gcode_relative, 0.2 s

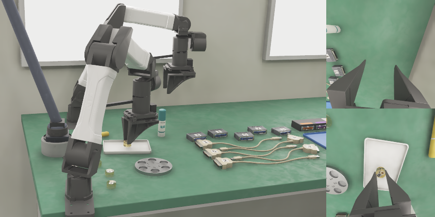R 218 4 33, -1 -1 -100, -30 95 -1, 24. L 398 295 126, 1 0 -100, 1 100 0, 75. Camera 44 -1419 583, 19 94 -29, 98 -18 5

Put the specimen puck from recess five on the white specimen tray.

T1 G91 G1 X-0.1 Y-0.1 Z-5.8 A0.0 B0.0 C0.0 S13.7
